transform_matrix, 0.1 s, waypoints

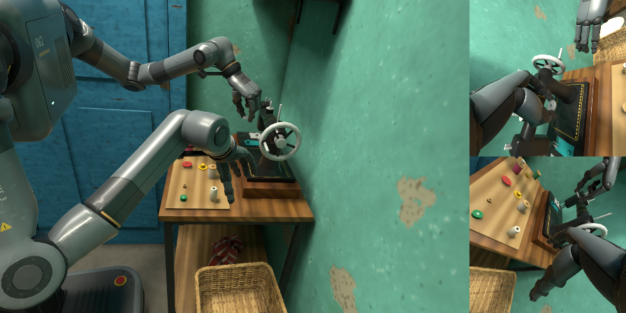R 519 -124 135, 31 -16 -94, 49 87 1, 96, tips 17 -13 122, 29 106 123, 6 107 125, -18 107 121. L 613 122 225, 24 8 -97, -57 82 -8, 10, tips 16 -27 124, 25 -63 125, 6 -44 67, -13 -42 60. Base. Camera 332 -662 548, 26 82 -50, 96 -25 10
right matrix: -0.815 0.492 0.305 0.519 0.464 0.870 -0.164 -0.124 -0.346 0.008 -0.938 0.135; gripper: 0.096; thumb: 0.017 -0.013 0.122; index: 0.029 0.106 0.123; middle: 0.006 0.107 0.125; ring: -0.018 0.107 0.121
left matrix: -0.786 -0.568 0.244 0.613 -0.568 0.819 0.078 0.122 -0.245 -0.077 -0.967 0.225; gripper: 0.010; thumb: 0.016 -0.027 0.124; index: 0.025 -0.063 0.125; middle: 0.006 -0.044 0.067; ring: -0.013 -0.042 0.060
base: 0.000 0.000 0.000

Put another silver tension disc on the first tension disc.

right matrix: -0.811 0.500 0.302 0.520 0.471 0.866 -0.168 -0.125 -0.346 0.006 -0.938 0.135; index: 0.029 0.106 0.124
left matrix: -0.743 -0.626 0.237 0.635 -0.624 0.776 0.095 0.129 -0.243 -0.077 -0.967 0.244; gripper: 0.000; thumb: 0.017 -0.032 0.123; index: 0.024 -0.056 0.123
